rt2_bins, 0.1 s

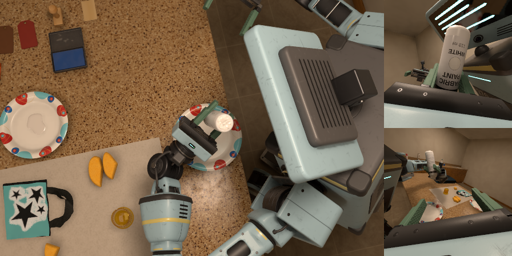R 441 -65 314, -10 99 -7, 89 12 43, 110. L 316 156 328, -22 -87 44, -92 4 -38, 41. Camera 245 419 1303, 11 -19 -98, -84 -55 1

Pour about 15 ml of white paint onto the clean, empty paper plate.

0 128 128 128 128 128 128 0 128 130 145 122 130 128 183
